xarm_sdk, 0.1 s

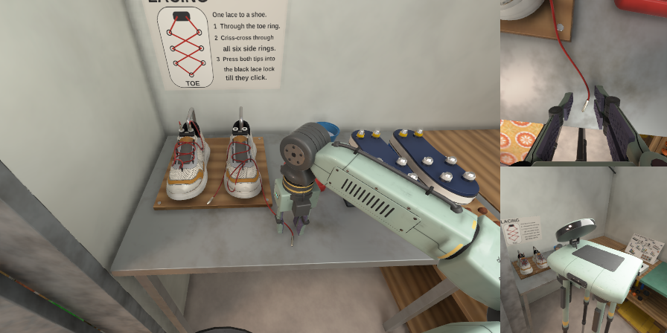R 516 -215 35, 0 0 -100, -13 -99 0, 36. Base. Head -17 41. Camera 236 -25 516, 72 -22 -66, -29 -96 0
arm.set_servo_cartesian([515.6, -214.5, 35.5, 179.8, 0.1, -7.8])
arm.set_gripper_position(254)
base.move(0.0, 0.0, 0.0)
head.move(-17.1, 41.3)

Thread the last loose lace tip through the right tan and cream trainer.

arm.set_servo_cartesian([510.5, -219.6, 32.3, 179.8, 0.1, -21.0])
arm.set_gripper_position(106)
base.move(-0.1, 0.0, 0.0)
